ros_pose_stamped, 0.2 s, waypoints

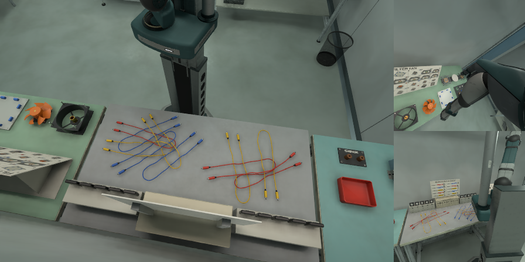R 587 -335 724, 0 0 -100, 83 -56 0, 72, tips 15 -12 123, 16 105 124, 6 44 74. Base. Camera 683 533 943, -38 -22 -90, -48 88 -1
pose: {position: {x: 0.5873, y: -0.3354, z: 0.7243}, orientation: {x: -0.884, y: -0.468, z: -0.002, w: 0.001}}
gripper: {position: 0.0719}
thumb: {thumb_x: 0.0151, thumb_y: -0.0123, thumb_z: 0.1230}
index: {index_x: 0.0156, index_y: 0.1055, index_z: 0.1238}
middle: {middle_x: 0.0058, middle_y: 0.0437, middle_z: 0.0744}
base: {forward: 0.0000, left: 0.0000, turn_left: 0.000}

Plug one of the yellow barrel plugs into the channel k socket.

pose: {position: {x: 0.5864, y: -0.3350, z: 0.7250}, orientation: {x: -0.884, y: -0.468, z: -0.002, w: 0.001}}
thumb: {thumb_x: 0.0150, thumb_y: -0.0120, thumb_z: 0.1231}
index: {index_x: 0.0158, index_y: 0.1056, index_z: 0.1242}
middle: {middle_x: 0.0066, middle_y: 0.0433, middle_z: 0.0748}
